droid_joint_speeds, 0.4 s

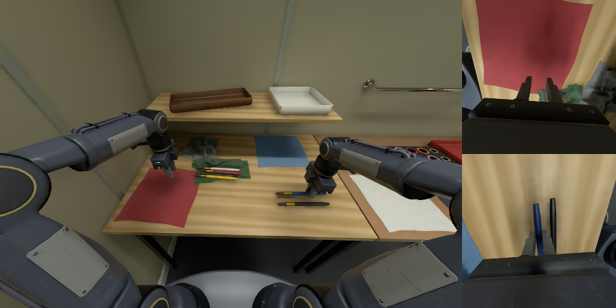R joints 0 10 -8 105 -21 65 -88, 400 -311 35, 0 0 -100, -100 1 0, 14. L joints -2 18 6 89 -22 77 -76, 459 233 91, 0 0 -100, 100 0 0, 30. Torso joints 309. Base. Head 0 42. Camera 56 0 550, 74 0 -67, 0 -100 0

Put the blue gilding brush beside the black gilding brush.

[0.05, 0.02, -0.02, 0.06, 0.01, -0.12, -0.06, 0.91, 0.00, 0.00, 0.00, 0.00, 0.00, 0.00, 0.00, 0.73, 0.000, 0.000, 0.000, 0.000, 0.00, 0.00]
